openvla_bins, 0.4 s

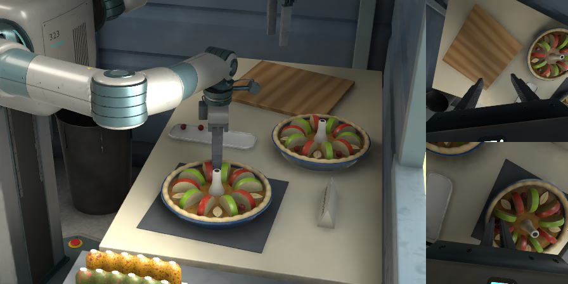R 10 47 1691, -1 86 51, 1 51 -86, 14. L 184 -303 1979, -1 86 51, 32 48 -82, 80. Base. Camera 958, 1 -86 -51

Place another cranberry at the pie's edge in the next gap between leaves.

128 131 130 128 128 128 26 128 128 128 128 128 128 159 128 128 128
